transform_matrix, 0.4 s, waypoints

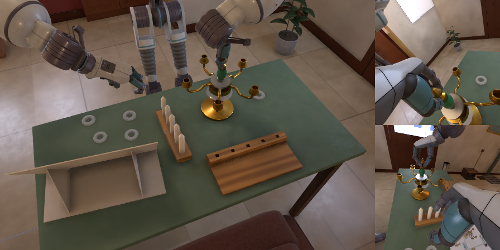R 534 -264 264, -29 17 -94, 50 87 0, 53, tips 22 21 153, 34 94 155, 9 95 155. L 524 94 268, -3 5 -100, 87 -49 -5, 8, tips 20 -40 152, 33 -77 155, 8 -61 150. Base. Camera 1267 -291 941, -58 20 -79, 32 95 0
right matrix: -0.818 0.497 -0.288 0.534 0.467 0.868 0.170 -0.264 0.334 0.005 -0.943 0.264; gripper: 0.053; thumb: 0.022 0.021 0.153; index: 0.034 0.094 0.155; middle: 0.009 0.095 0.155
left matrix: 0.489 0.872 -0.034 0.524 0.872 -0.487 0.052 0.094 0.029 -0.055 -0.998 0.268; gripper: 0.008; thumb: 0.020 -0.040 0.152; index: 0.033 -0.077 0.155; middle: 0.008 -0.061 0.150
base: 0.000 0.000 0.000

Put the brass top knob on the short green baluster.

right matrix: -0.818 0.497 -0.288 0.534 0.468 0.868 0.170 -0.264 0.334 0.004 -0.943 0.264; gripper: 0.054; thumb: 0.022 0.020 0.153
left matrix: 0.484 0.875 -0.032 0.525 0.875 -0.482 0.049 0.096 0.027 -0.052 -0.998 0.267; gripper: 0.042; thumb: 0.021 -0.029 0.152; index: 0.034 -0.088 0.154; middle: 0.009 -0.092 0.154
